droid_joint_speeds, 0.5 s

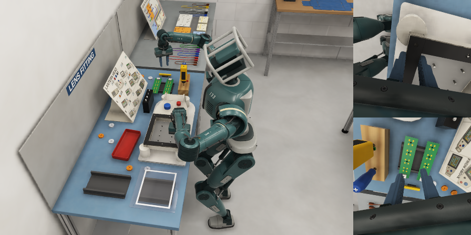R joints 112 76 -91 101 -81 109 -83, 400 -422 231, 0 0 -100, 95 31 0, 32. L joints 112 50 -110 139 97 -77 -13, 293 159 109, 0 -2 -100, 99 -15 1, 24. Torso joints 379. Base. Camera 265 1319 1364, 3 -73 -68, -100 -2 -2

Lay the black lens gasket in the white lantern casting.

[0.00, 0.00, 0.00, 0.00, 0.00, 0.00, 0.00, 0.71, -0.01, 0.00, -0.01, 0.01, -0.03, 0.01, 0.02, 0.65, 0.000, 0.000, 0.000, 0.000]
